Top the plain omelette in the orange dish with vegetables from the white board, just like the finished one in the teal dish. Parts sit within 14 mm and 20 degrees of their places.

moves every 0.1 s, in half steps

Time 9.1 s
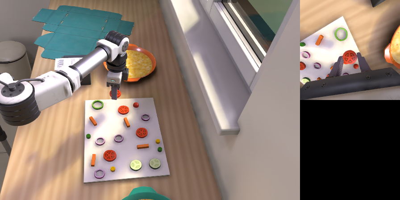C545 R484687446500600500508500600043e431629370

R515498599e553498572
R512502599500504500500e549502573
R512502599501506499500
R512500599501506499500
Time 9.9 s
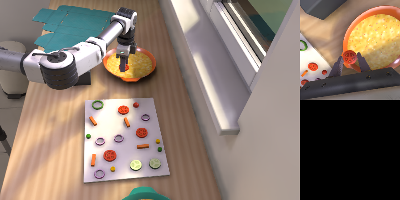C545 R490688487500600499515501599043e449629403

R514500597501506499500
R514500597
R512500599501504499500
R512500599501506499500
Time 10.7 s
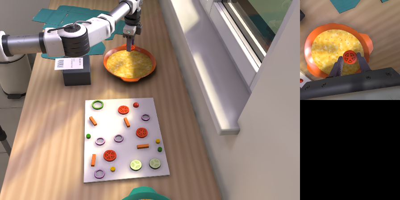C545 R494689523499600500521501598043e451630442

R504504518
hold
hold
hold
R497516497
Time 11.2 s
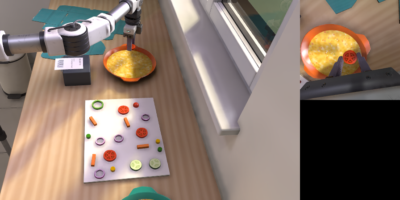C545 R494689524500600500521500598043e451630445

R494534497
R494546497
R496542499
R499532499
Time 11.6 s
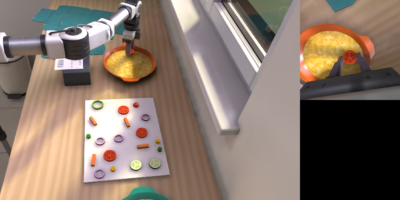C545 R493697524500600500521500598043e451634444

R500520500500500500509
R500510500
hold
hold
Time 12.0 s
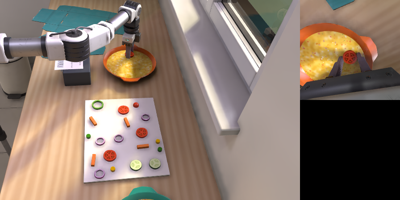C545 R493699524500600500521500598043e451635443

hold
hold
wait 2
R500486500
R501470496
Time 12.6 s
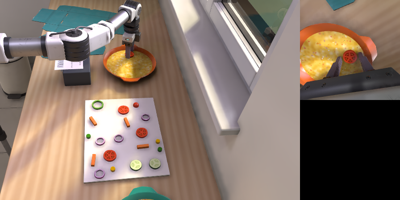C545 R493698524500600500521500598052e451635443

R500452472500502500500
R499446441500504500504
R499458412
R499476398499502501500
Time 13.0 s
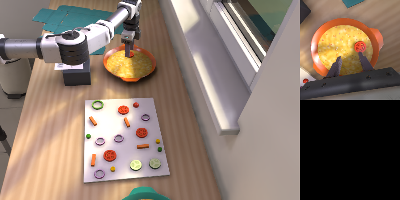C545 R493689511500600501523499597052e452629432

R500492391499504501500
R500498391e491502395
R499500390500504500500e488508401
R499500390499504501500e479502401
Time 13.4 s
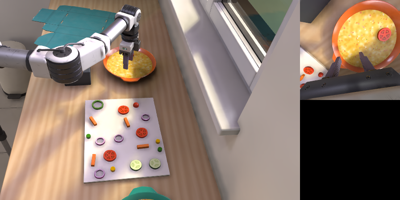C545 R493688488501600500526499597056e451629411

R499500390499504501500e475500405
R499502390499504501500e471500410
R500502391
R500502391500504500500
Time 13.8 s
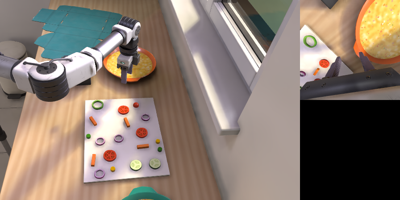C545 R493688466500600500528500596056e445629392

R499502390500504500500
R499506390
R499516395499504501500
R499524404
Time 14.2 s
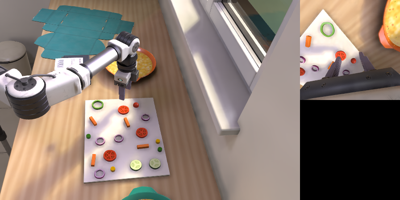C545 R493690444500600500531500595056e436630376

R499526429
R500522458500502500500
R500512483
hold
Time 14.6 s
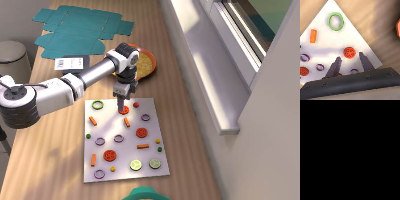C545 R493694436500600500532500595056e432632370

hold
R500500500
R500502500
R500514500
R500526500
R499534499
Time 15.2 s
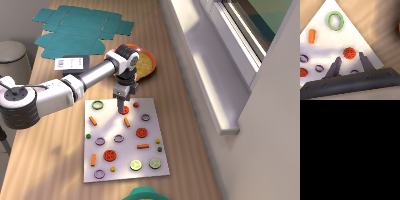C545 R493696436500600500532500595056e432633370

R499532499
R500524500
R500516500
hold
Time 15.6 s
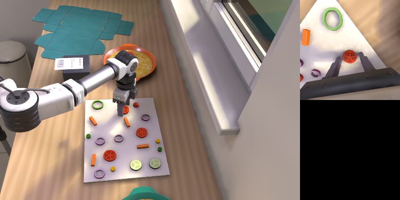C545 R493701436500600500532500595056e432635370

hold
R500500500
R500500500500500500497
R500500500500500500496
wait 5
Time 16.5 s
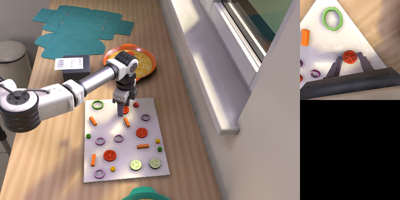C545 R493702436500600500532500595052e432635370

R500500500500500500497
hold
R500500500500500500497
hold
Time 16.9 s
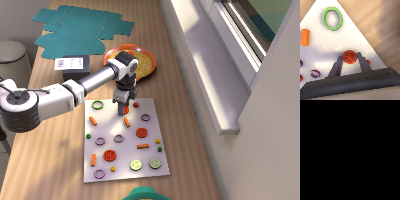C545 R493702436500600500532500595046e432635370

R500500500500500500497
hold
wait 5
R500488500
R500472503
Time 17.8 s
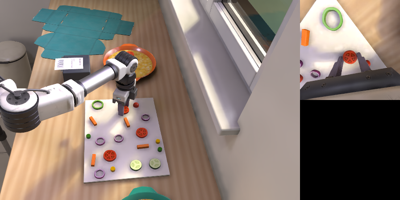C545 R493701436500600500532500595043e432635370

R504452518
R509442540500502500500
R515448562500504500500
R518464579
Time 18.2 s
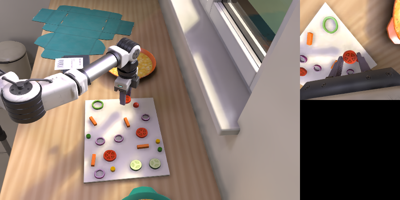C545 R495691443500600500533500594043e435630375

R523480590500504500500
R523490593500504500500
R523496593500504500500
R522498592500504500500
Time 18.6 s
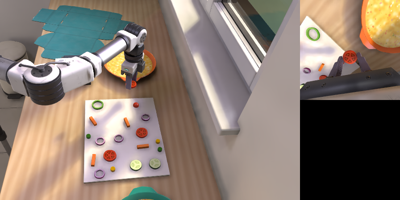C545 R499688462500600500536500593043e444629390

R523498593
R523500593501504499500
R522500595
R522500592500504497500
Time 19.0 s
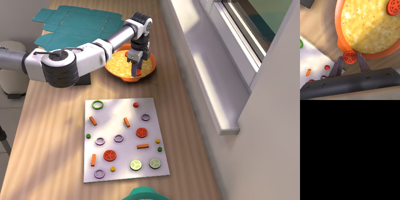C545 R504688480500600500538500592043e450629408

R522500592
R522500592500504500500
R522502592
R521504585501504499500
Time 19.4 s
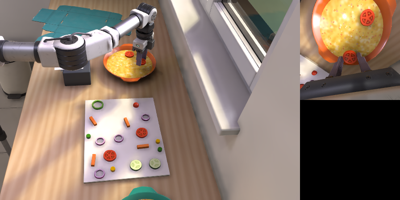C545 R508688499499600500540501592043e452629429

R516506563
R510506541
R506504520
hold
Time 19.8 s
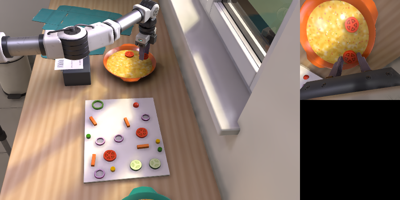C545 R510689509500600500541500591043e452630440

hold
hold
R501516499
R501534499
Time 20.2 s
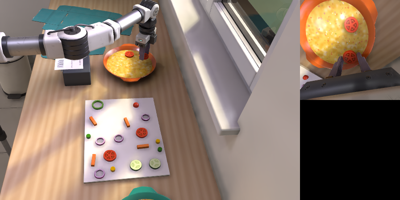C545 R510690509500600500541500591043e452631440

R500544497
R501540499
R500530500
R500520500500500500509
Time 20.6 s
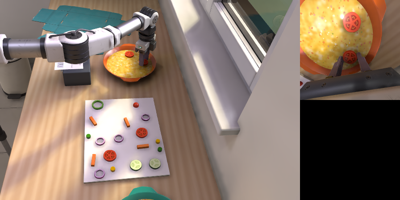C545 R511698509500600500541500591043e452635440

R500510500
hold
hold
hold
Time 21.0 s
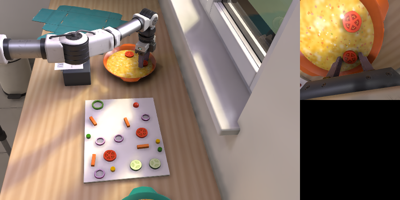C545 R511700509500600500541500591052e452635440

hold
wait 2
R500486500
R500470494
R500452469500502500500
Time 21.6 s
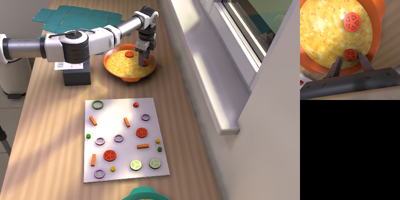C545 R511696508500600500541500591052e452634440

R501448439500504500504
R502458412
R501476400500502500500
R500490391499504501500e495500402
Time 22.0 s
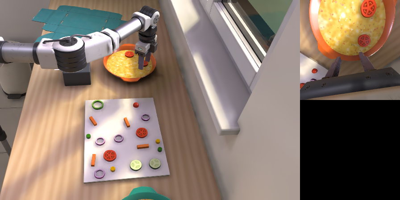C545 R511688490501600500543499590056e452629423

R500498388
R500500388
R500500391500502500500
R500500391500504500500
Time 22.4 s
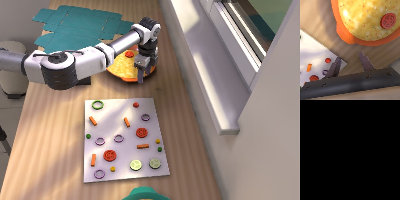C545 R511688468501600500545500589056e449630404

R500502391
R502500390500504503500
R500500391
R502500390500504500500
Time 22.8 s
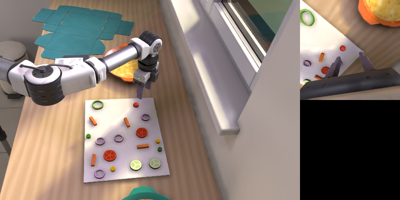C545 R511688445500600500547500588056e443629388

R499502390
R500502388500504500500
R500506391499504501500
R502514395499504501500
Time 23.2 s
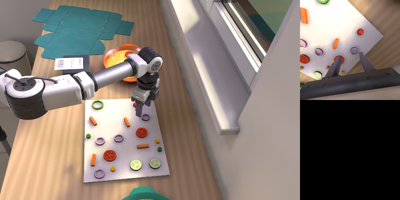C545 R512689423500600500549500587056e436630376

R501522402
R501524428500502500500
R500522458
R500514483
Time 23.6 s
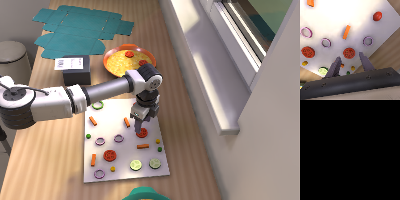C545 R512694410500600500550500586056e431632369

hold
R501500499
hold
R500502500
R500512500
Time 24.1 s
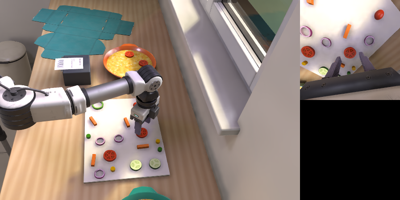C545 R512694409500600500550500586056e431632369

R500524500
R500532500
R500532500
R500526500
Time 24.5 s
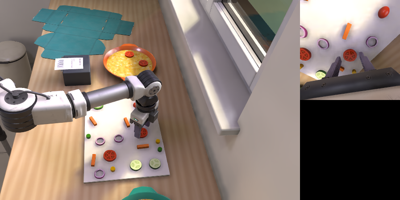C545 R512699409500600500550500586056e431635369

R500516500
R500508500
hold
hold
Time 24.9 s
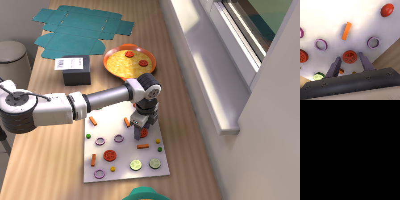C545 R512702409500600500550500586056e431636369

R500500500500500500497
R500500500500500500496
hold
R500500500500500500497
hold
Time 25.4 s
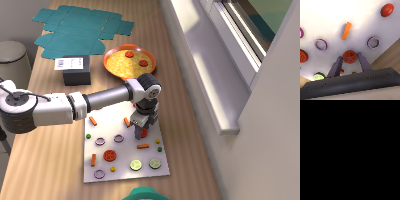C545 R512702409500600500550500586049e431636369

R500500500500500500497
hold
R500500500500500500497
hold
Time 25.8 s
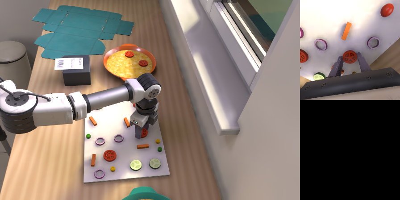C545 R512702409500600500550500586043e431636369

hold
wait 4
R500486500
R499470504
R493450521500502500500
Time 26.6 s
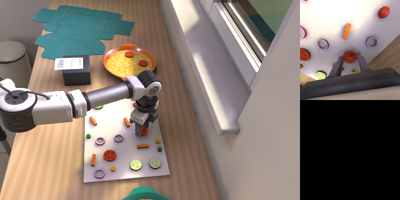C545 R512698410500600500551500586043e431635369

R486440543
R478448568500502500500
R472466585500504500500
R468484595
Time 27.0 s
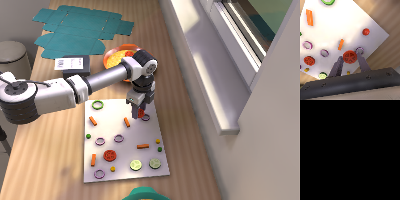C545 R507689424500600500553500585043e433629371

R467492596e520502525
R467498596500502500500
R468500598500504500500
R468502598
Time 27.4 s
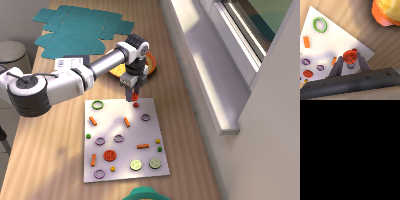C545 R500688444501600500554500584043e437629377

R467500599500502500500
R466500598500502500500
R467500596500504500500
R468500598
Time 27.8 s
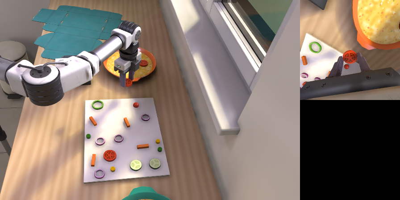C545 R493688464501600500556500583043e443628387

R468500598501502501500
R468500598501502501500
R467500596500504500500
R467500596
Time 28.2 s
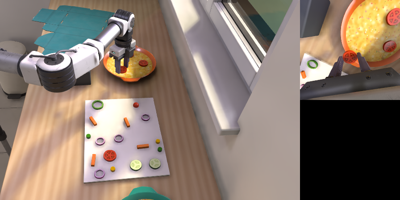C545 R486688484500600500558500582043e448628400

R468500598500502500500
R468504595500502500500
R471506589501504499500
R477506567
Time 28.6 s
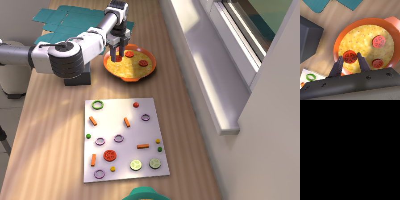C545 R480689503500600500559500581043e451628415

R486504543
R495504520
R499502507
hold
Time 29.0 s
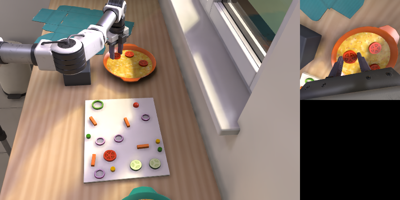C545 R479690506500600500559500580043e452628420

hold
R500514500
R499530501
R499542501
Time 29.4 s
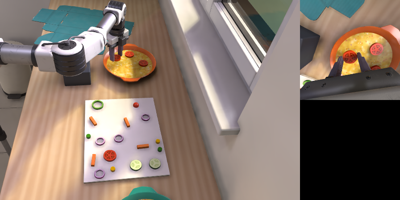C545 R478693506500600500559500580043e452630420

R499540501
R500530500
R500518500500500500509
R499508499
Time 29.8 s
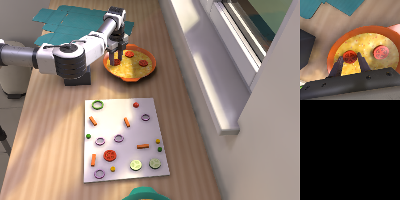C545 R478699507500600500559500580044e452633420

hold
R500500500
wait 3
R500486500
R500470494
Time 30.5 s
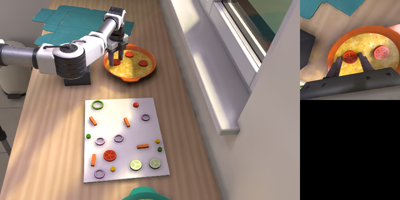C545 R478698507500600500559500580052e452633420

R503452469e497484472
R504448439500500500503
R506458411
R505476395
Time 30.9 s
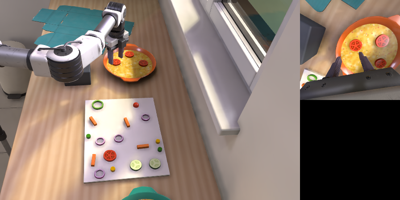C545 R479689496501600501559499580055e451629410

R505490390499500501500
R506498388
R506500388
R505500387
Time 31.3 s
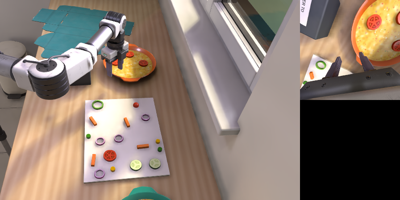C545 R480688473500600500559500580055e444628390

R505500387
R506500388
R506500388
R505500390
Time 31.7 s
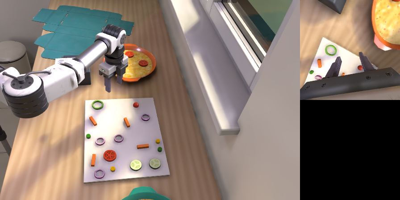C545 R482687450501600500559500581055e434627373

R506500388
R506500388
R506500388e443510444
R503500388e443510450
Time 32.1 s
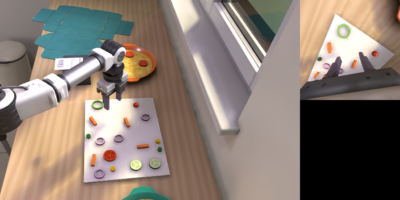C545 R483687427501600500559500580055e422628360

R505500390
R505502390
R506502388
R505508390501500501500
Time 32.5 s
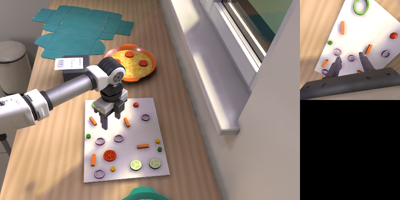C545 R484688405501600500559500581055e411629352

R506516394
R505524404
R504526428
R501522456
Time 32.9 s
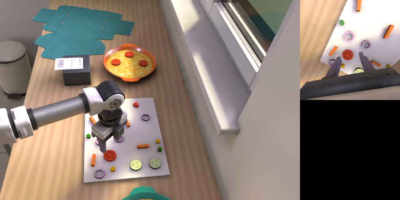C545 R485692385500600501559499581055e403631347

R500514480
R500506494
hold
hold
hold
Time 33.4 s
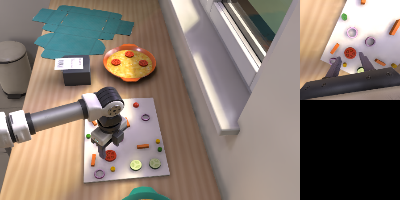C545 R485694383500600500559500580055e402632347

R501512501
R501526501
R501534501
R501534499
